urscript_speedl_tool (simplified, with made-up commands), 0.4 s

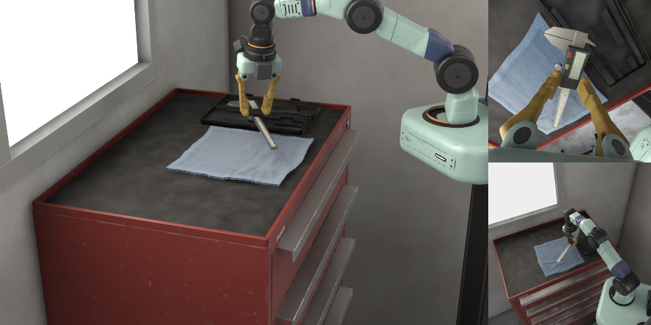R 18 619 1660, -7 99 9, 97 5 25, 30. Camera 693, 0 41 91, 100 1 0

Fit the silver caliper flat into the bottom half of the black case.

speedl(in_tool([0.119, 0.003, -0.017, 0.18, 0.17, -1.02]), a=5)
rq_move(194)
